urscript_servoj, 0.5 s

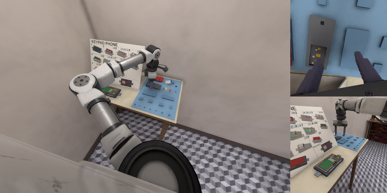R joints -62 97 87 98 83 92 37, 746 117 62, 0 0 -100, -96 -29 0, 59. Torso joints 566. Camera 244 20 530, 62 17 -77, 27 -96 0
servoj([-1.0901, 1.6897, 1.5164, 1.7175, 1.4448, 1.6126, 0.6443])
rq_move(118)
set_torso([0.566])

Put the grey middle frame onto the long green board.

servoj([-0.9901, 1.6782, 1.5219, 1.5867, 1.4620, 1.6250, 1.0347])
